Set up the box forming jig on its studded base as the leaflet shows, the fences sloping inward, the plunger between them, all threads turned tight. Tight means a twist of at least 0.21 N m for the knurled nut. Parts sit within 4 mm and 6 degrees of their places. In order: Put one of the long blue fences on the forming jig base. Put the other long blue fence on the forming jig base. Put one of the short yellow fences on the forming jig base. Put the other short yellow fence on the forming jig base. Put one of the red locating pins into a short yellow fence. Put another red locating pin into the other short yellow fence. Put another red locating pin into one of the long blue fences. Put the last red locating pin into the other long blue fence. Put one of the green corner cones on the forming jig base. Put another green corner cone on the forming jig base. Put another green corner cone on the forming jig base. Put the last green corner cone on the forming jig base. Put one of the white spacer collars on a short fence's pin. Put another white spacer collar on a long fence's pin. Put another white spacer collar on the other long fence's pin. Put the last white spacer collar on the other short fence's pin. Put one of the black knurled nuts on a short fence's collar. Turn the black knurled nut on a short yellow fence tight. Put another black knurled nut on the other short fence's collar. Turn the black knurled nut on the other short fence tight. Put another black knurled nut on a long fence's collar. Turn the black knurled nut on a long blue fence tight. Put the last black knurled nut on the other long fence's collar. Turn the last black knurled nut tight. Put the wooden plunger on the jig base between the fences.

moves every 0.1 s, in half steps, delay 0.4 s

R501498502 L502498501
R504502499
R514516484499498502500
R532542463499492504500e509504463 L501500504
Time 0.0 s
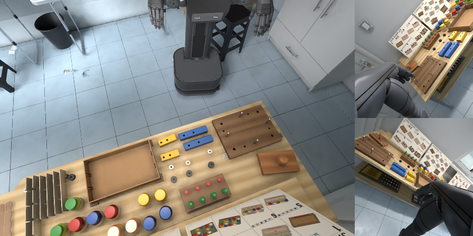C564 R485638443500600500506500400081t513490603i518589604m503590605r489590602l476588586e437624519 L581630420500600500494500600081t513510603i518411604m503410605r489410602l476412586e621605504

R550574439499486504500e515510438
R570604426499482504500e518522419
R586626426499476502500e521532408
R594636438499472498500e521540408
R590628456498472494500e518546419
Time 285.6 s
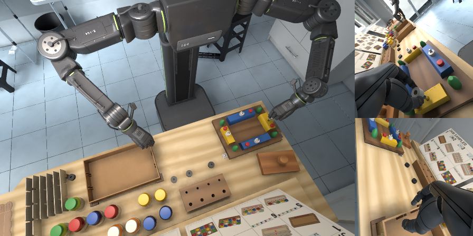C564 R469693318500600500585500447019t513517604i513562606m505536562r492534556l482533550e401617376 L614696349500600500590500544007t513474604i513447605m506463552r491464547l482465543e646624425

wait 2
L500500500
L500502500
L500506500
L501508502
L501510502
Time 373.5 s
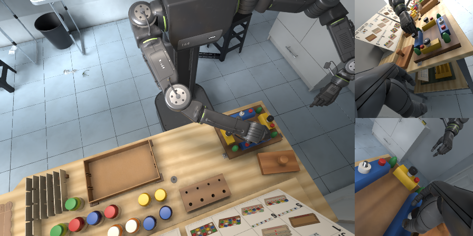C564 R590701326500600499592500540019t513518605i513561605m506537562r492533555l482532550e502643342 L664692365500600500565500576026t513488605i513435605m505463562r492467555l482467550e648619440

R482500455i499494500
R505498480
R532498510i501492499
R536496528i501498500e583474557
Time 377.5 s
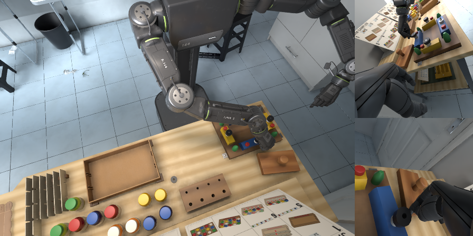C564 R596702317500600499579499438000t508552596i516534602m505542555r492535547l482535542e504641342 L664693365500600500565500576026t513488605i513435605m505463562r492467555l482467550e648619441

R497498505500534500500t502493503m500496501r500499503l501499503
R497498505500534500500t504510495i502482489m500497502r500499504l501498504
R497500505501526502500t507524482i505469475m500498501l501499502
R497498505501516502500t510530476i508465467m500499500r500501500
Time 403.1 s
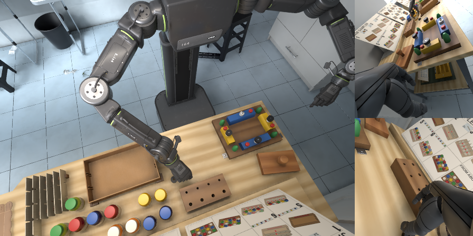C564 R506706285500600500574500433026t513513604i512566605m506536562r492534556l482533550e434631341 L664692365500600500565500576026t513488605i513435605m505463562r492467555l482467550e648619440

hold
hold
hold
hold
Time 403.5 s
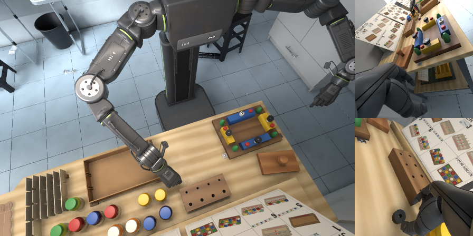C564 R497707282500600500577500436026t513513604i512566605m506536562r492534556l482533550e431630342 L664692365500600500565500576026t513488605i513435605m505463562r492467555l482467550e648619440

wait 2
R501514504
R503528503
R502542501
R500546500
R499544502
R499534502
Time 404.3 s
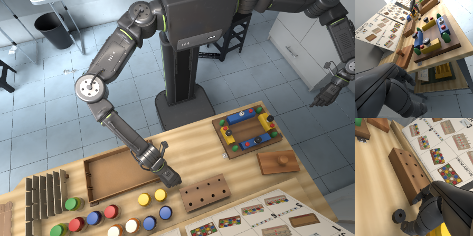C564 R498708282500600500577500436026t513513604i512566605m506536562r492534556l482533550e431630342 L664692365500600500565500576026t513488605i513435605m505463562r492467555l482467550e648619440

hold
R498506501
R498500501
hold
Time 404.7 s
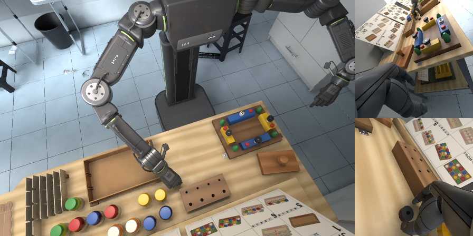C564 R498716282500600500577500436026t513513604i512566605m506536562r492534556l482533550e434634342 L664692365500600500565500576026t513488605i513435605m505463562r492467555l482467550e648619440

hold
Rt500505500i501495500
hold
Ri500495500
Rt500504500i500495500
Rt500504500i500495500
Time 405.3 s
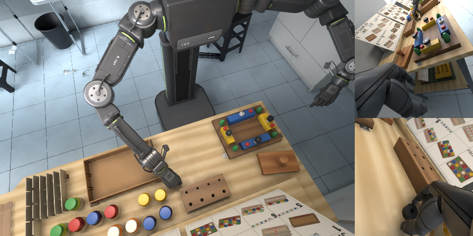C564 R498718282500600500577500436026t513513604i512566605m506536562r492534556l482533550e435636342 L664692365500600500565500576026t513488605i513435605m505463562r492467555l482467550e648619440

Rt500504500i500495500
Ri500496499
Rt500510498i501490497m500500498r500500498l500500499
Rt501516495i502484495m500500497l500500498
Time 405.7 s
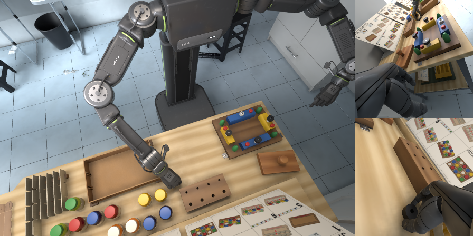C564 R498718282500600500577500436018t513518604i513560605m506536562r492534556l482533550e435636342 L664692365500600500565500576026t513488605i513435605m505463562r492467555l482467550e648619440

Rt501518495i502484495r500500497
Rt501516496i502485496m500500497l501500498
R499496502t501509498i502490498m500500497r500500498l501500498
R501488504500498500500t500507499i501492499r500500498
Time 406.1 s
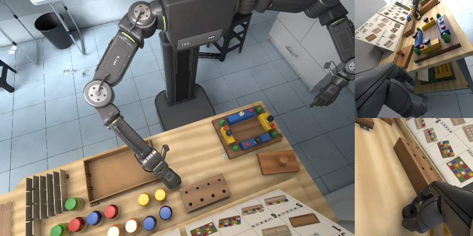C564 R498718282500600500577500436015t513519605i513557605m506536562r492534555l482533550e435636342 L664692365500600500565500576026t513488605i513435605m505463562r492467555l482467550e648619440

R503476505i501492498m500500497r500500498l500500498e495480497
R517464516500494500500r500500498l500500498
R536460536500488500500m500500498r500500498
R561460559500480500500t501510498i501492498m500501498r500501498l500501499
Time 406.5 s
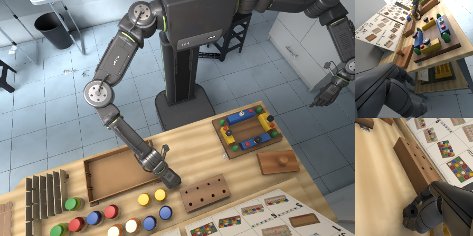C564 R498718282500600500577500436014t513520604i513557605m506536558r492534552l483533547e435636342 L664692365500600500565500576026t513488605i513435605m505463562r492467555l482467550e648619440

R577462575500474500500t501512497i501490497l500501499
R588466583500472500500t502514497i502488497
R591468586502472499500t501515496i502486496m500501499r500501499l500501499
R593470587502472499500t502517496i503485496
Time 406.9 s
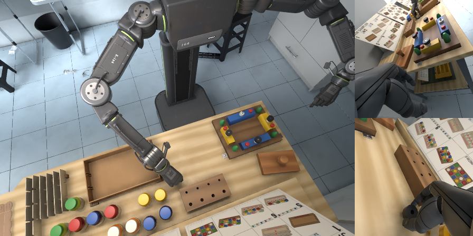C564 R501713284500600500579500439015t512519605i513557605m506536555r492533550l482533545e434632341 L664692365500600500565500576026t513488605i513435605m505463562r492467555l482467550e648619440

R593472587502472499500t502518495i503483495e538498480
R593472587500472500500r499501499e546498478
R591472588500472500500t501517495
R591472588502474499500
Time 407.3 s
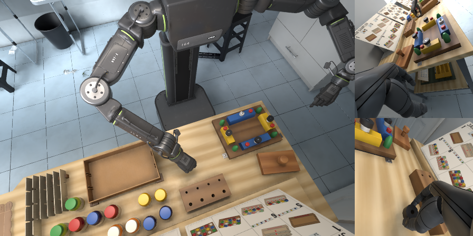C564 R516707298500600499588500453014t513520604i513557605m506537553r492534549l482534544e435631340 L664692365500600500565500576026t513488605i513435605m505463562r492467555l482467550e648619440

R591472588502474499500
R593472587501474498500t501514496i501485495r500501499
R593470587499472498500t502513497i501487496e577500480
R591470586499472498500t501507498i500492498
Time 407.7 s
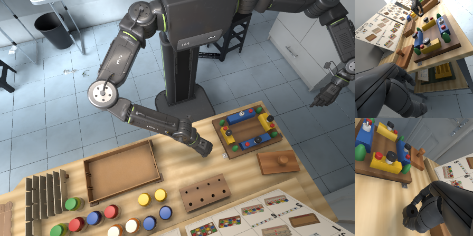C564 R533702313499600500595500469014t513521604i514557605m506538553r491536548l482535543e443631337 L664692365500600500565500576026t513488605i513435605m505463562r492467555l482467550e648619440

R591472586500474500500
R591474588500474500500
R591474588500472500500i501493498
R589480586501470498500e599496501
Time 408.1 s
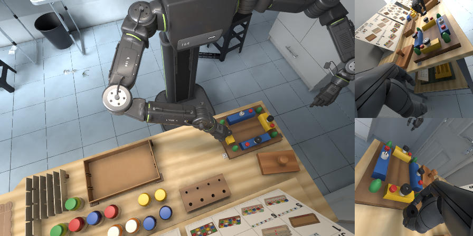C564 R550697329500600500599500484014t513521604i513557605m506538553r491536547l482535543e455632333 L664692365500600500565500576026t513488605i513435605m505463562r492467555l482467550e648619440

R586490585501468498500t501510498i501492498
R572508572499470498500t501511498i502490498
R553528552500476500500t501513497i502488497
R528532530500484500500t501514497i502486496
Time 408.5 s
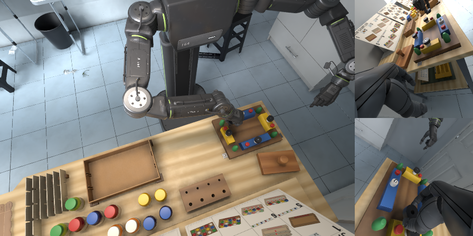C564 R567693344499600500600501501015t513520604i512557605m506538553r491536547l482535543e471633331 L664692365500600500565500576026t513488605i513435605m505463562r492467555l482467550e648619440

R512522513t501516496i502484495
Rt502517495i503482494
Rt501512497i502488497
R496498501499500498500t500507499i501492499
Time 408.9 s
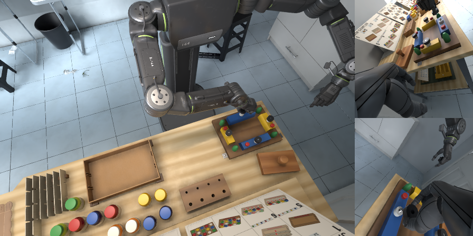C564 R580693357499600500598501519015t513521604i513557605m506538553r491536547l482535543e487633333 L664692366500600500565500576026t513488605i513435605m505463562r492467555l482467550e648619440

hold
Ri501492498
R499500502
R497504503
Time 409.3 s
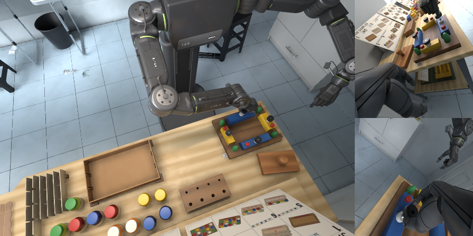C564 R582696358499600500597501523014t513521604i513557605m506538553r491536547l482535543e490635334 L664692365500600500565500576026t513488605i513435605m505463562r492467555l482467550e648619440

R497508503
R496510501
R496510501
R498508501
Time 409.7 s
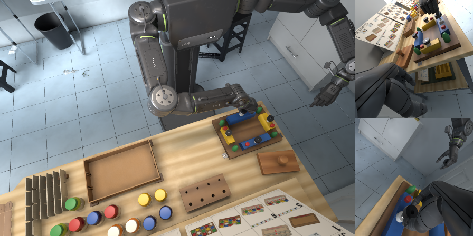C564 R582696358500600500597500523015t513520605i513557605m506538553r491536547l482535543e489635334 L664692365500600500565500576026t513488605i513435605m505463562r492467555l482467550e648619440

R498506501
R499504502
R497506503
R498506501
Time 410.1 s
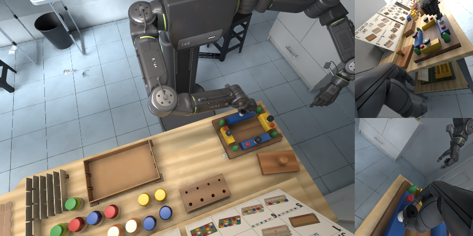C564 R582698359500600500597500523015t513520605i513557605m506538553r491536547l482535543e489636334 L664692365500600500565500576026t513488605i513435605m505463562r492467555l482467550e648619440

R498506501
R498506501
R498506501
hold
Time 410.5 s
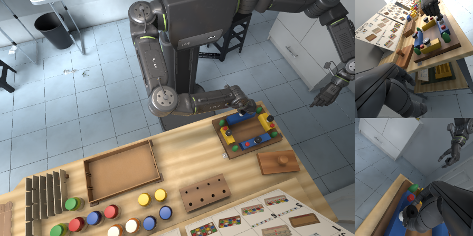C564 R582699359500600500597500523015t513520605i513557605m506538553r491536547l482535543e489637335 L664692365500600500565500576026t513488605i513435605m505463562r492467555l482467550e648619440

Rt501510498i501492498m500500501r500500501
Rt501511497i501490497
Rt501513497i501488497
Rt501515496i502487496m500500499r500500499
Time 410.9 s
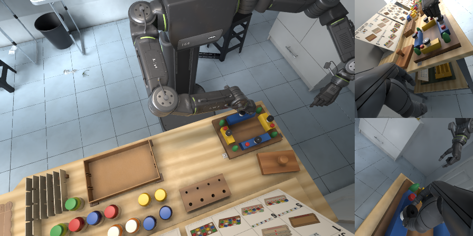C564 R582701359500600500597500523015t513520605i513557605m506538553r491536547l482535543e490638335 L664692366500600500565500576026t513488605i513435605m505463562r492467555l482467550e648619440

R498498501t501516496i502486496
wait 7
Rt501511498i502490498
Rt500503499i500497499
Rt500499500i500501500
Rt500499500i500501500
Rt500499500i500501500
hold
hold
R498502499
R495504503
R491504523
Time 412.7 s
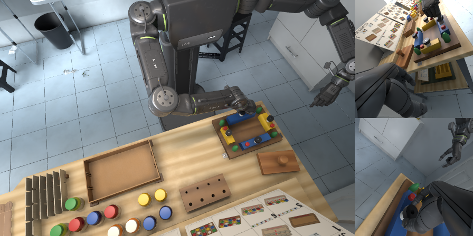C564 R582701359500600500597500523018t513518604i513558605m506538552r491536547l482535543e490638335 L664692365500600500565500576026t513488605i513435605m505463562r492467555l482467550e648619440

R481502538
R456498528i500501500m500500501r500499501l500500501
R444498506m500499505r500500503l501498502
R476498488r500499503l500499504
R519500477t499500500i500501500m500500505r500497504l500499503
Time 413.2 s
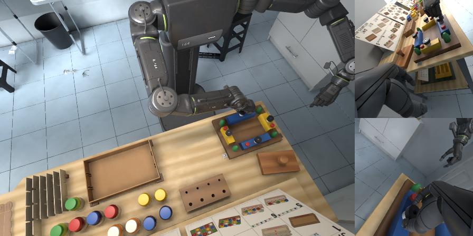C564 R581701360500600500597500523018t513518604i513559605m506538552r491536547l482535543e489638335 L664692365500600500565500576026t513488605i513435605m505463562r492467555l482467550e648619440

R535500466m499500505r500498503
R524498450r500499503l500500501
R493500440i498501500l500500501
R482500447i498496500l500500501e485486491
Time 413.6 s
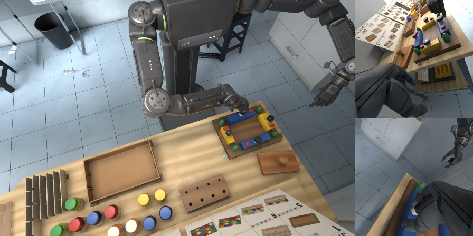C564 R575701361500600500597500523018t513518604i513559605m506537557r492535550l482533546e483639334 L664692365500600500565500576026t513488605i513435605m505463562r492467555l482467550e648619440

R532500479i499493500r500500501l501500501e539494506
R584498513i500493499l501500501e587502525
R562496531i500498500m500500501r500500501l500500501e563504519
R505496534r500500501l500500501
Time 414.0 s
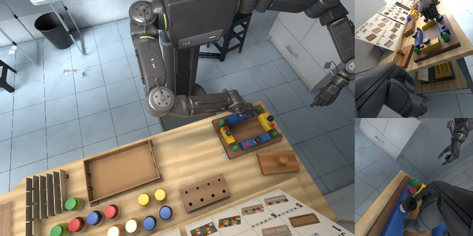C564 R579701354500600500597500523022t512518604i513567606m505537561r492533553l482533547e486638334 L665693365500600500565500576026t513488605i513435605m505463562r492467555l482467550e648619440

R468498537l500500501
R473498548
R502498557t506500501
R514498554t509504501
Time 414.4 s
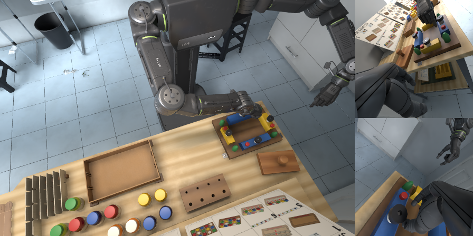C564 R588702355499600500597501523018t511518604i512560605m505537562r492533554l482533549e495637336 L665693366500600500565500576026t513488605i513435605m505463562r492467555l482467550e648619440

R463498524t509509500
R415500491t505511499e420492477
R435500473t500503499
R492498469t497500500
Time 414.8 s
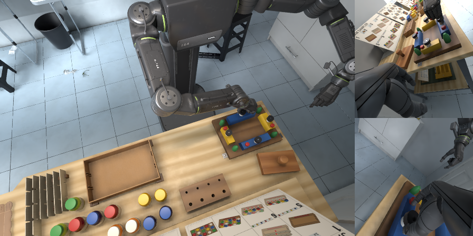C564 R585701362500600500597500523027t509509605i512561606m505537562r492533555l482533549e492638336 L664692365500600500565500576026t513488605i513435605m505463562r492467555l482467550e648619440

R526498464t497498500
R522498451
R493500440
R482500447i499495499
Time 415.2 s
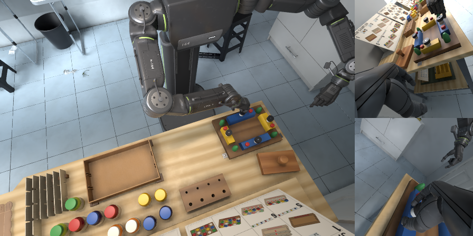C564 R576701361500600500597500523017t515520604i513561606m505537562r492533555l482533549e485638334 L664692365500600500565500576026t513488605i513435605m505463562r492467555l482467550e648619440

R532498479i500492498
R584496513i500494499
R562498531i500499500e565502518
R505498534
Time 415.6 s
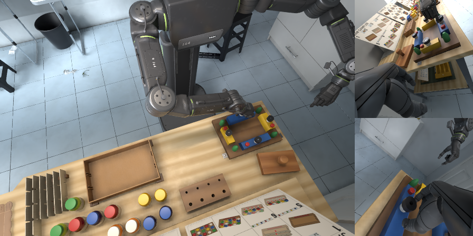C564 R579701354500600500597500523021t513518604i512566606m505537562r492533555l482533549e487636334 L665693366500600500565500576026t513488605i513435605m505463562r492467555l482467550e648619440

R469498539i500501500
R474498550
R503498559t506500500
R514498552t509504500
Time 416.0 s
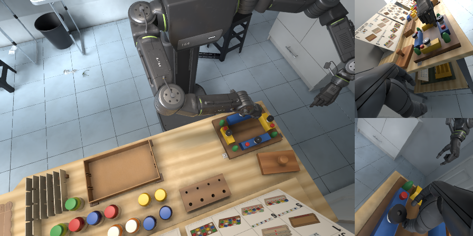C564 R588702355499600500597501523018t512518604i513560605m505537562r492533555l482533549e495637336 L665693366500600500565500576026t513488605i513435605m505463562r492467555l482467550e648619440

R465498524t508509500
R415500491t504510499
R435500473t500503500e442490482
R490498470t498500500e497486495
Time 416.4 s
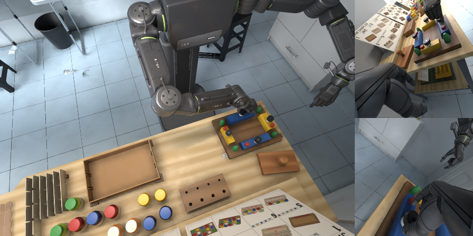C564 R585701362500600500597500523026t510510605i513561605m505537562r492533555l482533549e493637336 L664692365500600500565500576026t513488605i513435605m505463562r492467555l482467550e648619440

R526498464e527486501
R522500451t498499500e514486498
R493500440e488486493
R483500449i498495500
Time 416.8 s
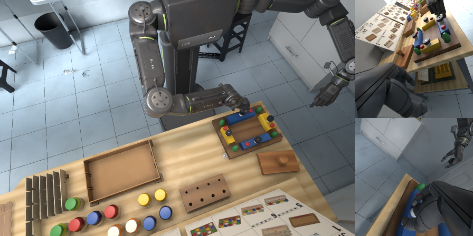C564 R576701361501600500597500523017t515519604i513561605m505537562r492533555l482533549e485638334 L664692365500600500565500576026t513488605i513435605m505463562r492467555l482467550e648619440

R532498479i499493500
R584498513i500494500
R562498531i501498500
R505498534i501500500
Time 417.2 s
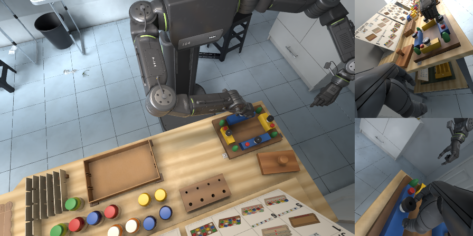C564 R579701354500600500597500523021t513518604i512566605m505537562r492533555l482533549e487635334 L665693366500600500565500576026t513488605i513435605m505463562r492467555l482467550e648619440

R469498539
R473498548e491502498
R503498559t506500501e519504508
R514498554t509504501
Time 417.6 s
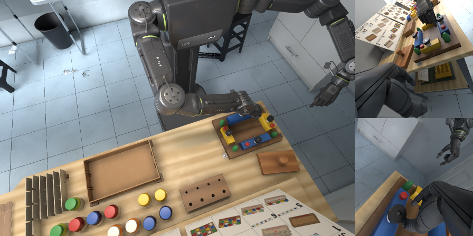C564 R588702355499600500597501523018t512518604i513560606m505537562r492533555l482533549e495636336 L665693366500600500565500576026t513488605i513435605m505463562r492467555l482467550e648619440

R463498526t509509500
R415500491t505511499
R435500472t500503500
R490498470t498500500
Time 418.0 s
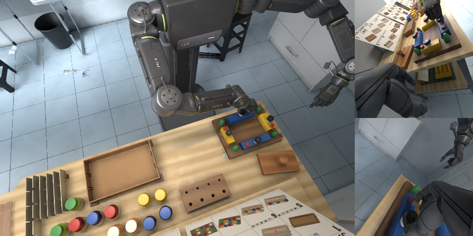C564 R585701362500600500597500523027t509509605i513561606m505537562r492533555l482533549e493636335 L664692365500600500565500576026t513488605i513435605m505463562r492467555l482467550e648619440

R526498464
R523498453t498499500
R495500441i497499500
R482500447i498495499e483486492
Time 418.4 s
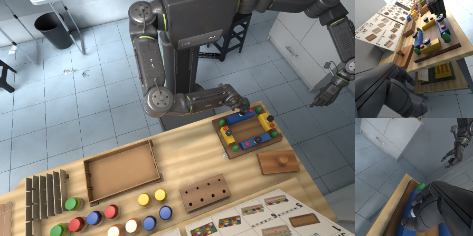C564 R576701361501600500597500523017t515519605i513561606m505537562r492533555l482533549e485636334 L664692365500600500565500576026t513488605i513435605m505463562r492467555l482467550e648619440

R531500477i499493499e535494507
R582496514i500493499e587502525
R562496531i500499500
R505498534
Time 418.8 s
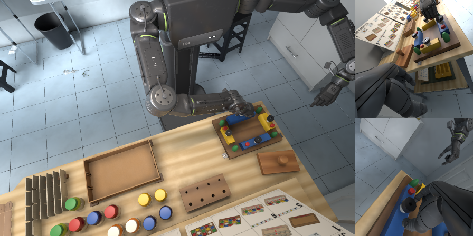C564 R579701354500600500597500523021t513519605i512567606m505537562r492533555l482533549e487635334 L665693366500600500565500576026t513488605i513435605m505463562r492467555l482467550e648619440

R471498539
R473498548
R503498559t507500500
R512498555t509504500
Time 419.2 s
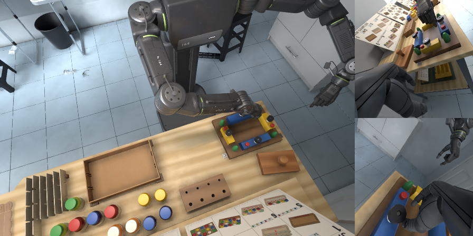C564 R588701355499600500597501523018t512518605i512560605m505537562r492533555l482533549e496634336 L665693366500600500565500576026t513488605i513435605m505463562r492467555l482467550e648619440

R465498524t510509500
R415500491t505510499e422492477
R435500472t500503500
R490498470t497500500
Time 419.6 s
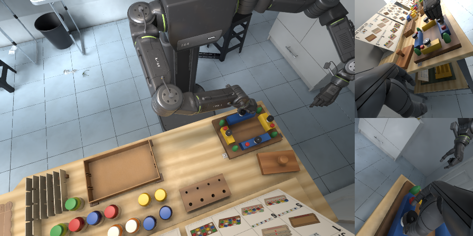C564 R585701362500600500597500523027t509509605i513561605m505537562r492533555l482533549e494635335 L664692365500600500565500576026t513488605i513435605m505463562r492467555l482467550e648619440

R526498464
R522498451t498499500
R495500439
R483500449
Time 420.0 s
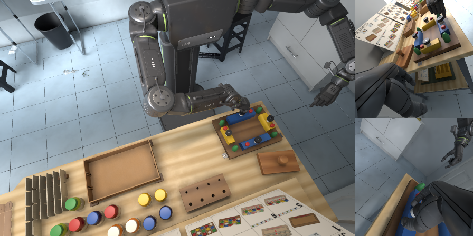C564 R576701361501600500597499523017t515519604i513561605m505537562r492533555l482533549e486635333 L664692365500600500565500576026t513488605i513435605m505463562r492467555l482467550e648619440

R532500479i499493499
R588498512i500494499e590506528
R589498522i500499500
R552498516
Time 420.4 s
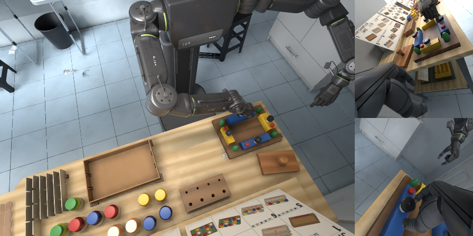C564 R579701354500600500597500523021t513518605i512566606m505537562r492533555l482533549e488633333 L665693366500600500565500576026t513488605i513435605m505463562r492467555l482467550e648619440

hold
hold
hold
hold
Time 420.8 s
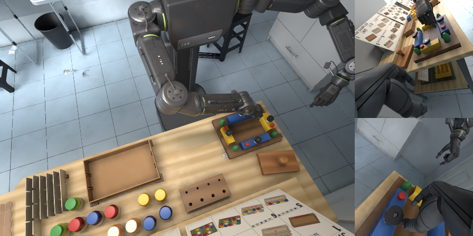C564 R590702354499600500597501523018t513518605i512560605m505537562r492533555l482533549e497633336 L665693366500600500565500576026t513488605i513435605m505463562r492467555l482467550e648619440

R495498503
R474498511
R451498519
R453498535
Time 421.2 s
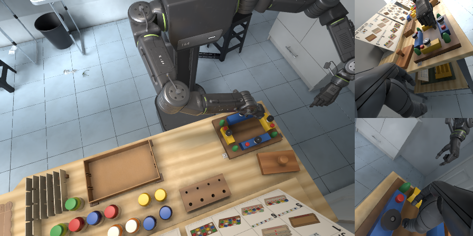C564 R591701354500600500597500523018t513518605i513561605m505537562r492533555l482533549e499634337 L664692365500600500565500576026t513488605i513435605m505463562r492467555l482467550e648619440

R469500547
R501500558t507498501
R519498557t510502501
R491498529t510508500
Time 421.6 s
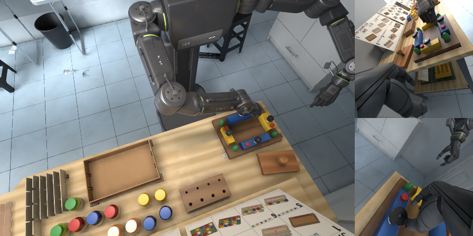C564 R586701356500600499597500523016t509520604i513561605m505537562r492533555l482533549e496633335 L664693365500600500565500576026t513488605i513435605m505463562r492467555l482467550e648619440

R451500494t506511499e457492484
R449500470t500504499
R474498463t497501500
R498498459t497499500
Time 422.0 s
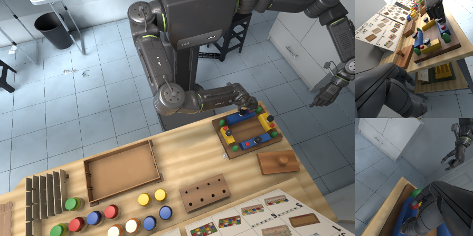C564 R586701364500600500597500523024t513512605i513561605m505537562r492533555l482533549e495635336 L664692366500600500565500576026t513488605i513435605m505463562r492467555l482467550e648619440

R499498457t498499500
R485500452
R476500457i500494499
R507500480i500492499
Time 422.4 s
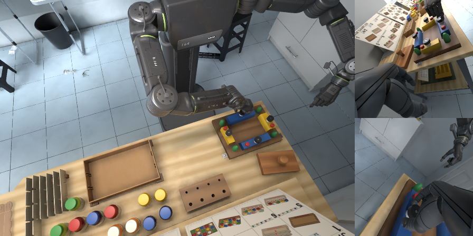C564 R579701360500600500597500523018t514519604i513563606m505537562r492533555l482533549e489633333 L664692365500600500565500576026t513488605i513435605m505463562r492467555l482467550e648619440

R546498509i501492499
R547498531i500499500
R521498540e527500508
R498498542i500502500
